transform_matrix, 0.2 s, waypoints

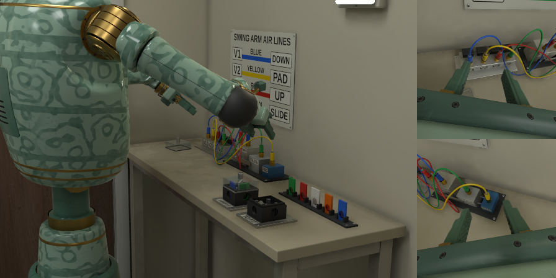R 545 -112 154, 69 33 -65, 45 -89 1, 55. L 579 361 152, 68 -36 -64, -46 -89 1, 55. Base. Camera -466 -1481 507, 51 84 -21, 86 -52 1
right matrix: 0.575 0.447 0.685 0.545 0.296 -0.895 0.335 -0.112 0.763 0.010 -0.647 0.154; gripper: 0.055
left matrix: 0.566 -0.465 0.681 0.579 -0.289 -0.886 -0.364 0.361 0.772 0.009 -0.636 0.152; gripper: 0.055
base: 0.000 0.000 0.000

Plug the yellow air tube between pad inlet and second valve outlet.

done
